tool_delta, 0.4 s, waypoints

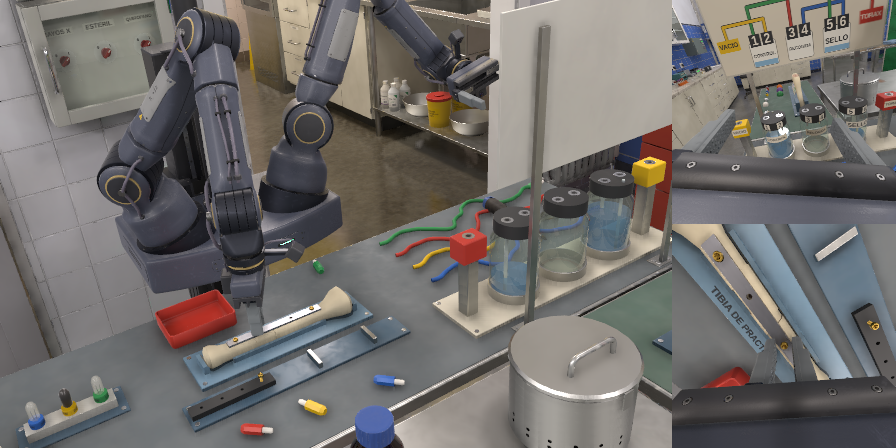R -204 689 949, 0 100 0, 4 0 -100, 18. L 314 442 1376, 47 8 -88, -86 27 -44, 110. Base. Camera 741, -4 47 88, 100 9 0

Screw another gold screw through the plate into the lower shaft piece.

R500501500500501397500 L500500500500500500500 B500500500
